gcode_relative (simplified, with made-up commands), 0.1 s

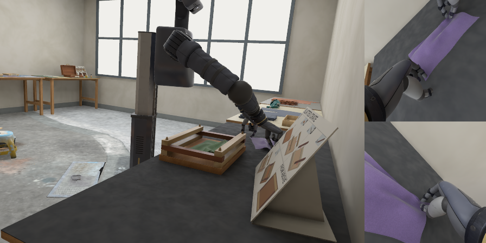R 565 -57 820, 14 -3 -99, 99 -9 14, 0, tips 15 38 123, 20 53 124, 7 45 63, -10 43 56, -22 41 51. L 471 180 818, -13 4 -99, -93 33 14, 20, tips 15 -21 124, 15 -69 125, 6 -44 74, -10 -41 66, -22 -39 60. Base. Camera 198 -1388 1160, -8 98 -19, 99 9 8

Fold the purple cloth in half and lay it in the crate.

T2 G91 G1 X4.9 Y1.1 Z0.1 A0.0 B0.0 C0.0 S22.2
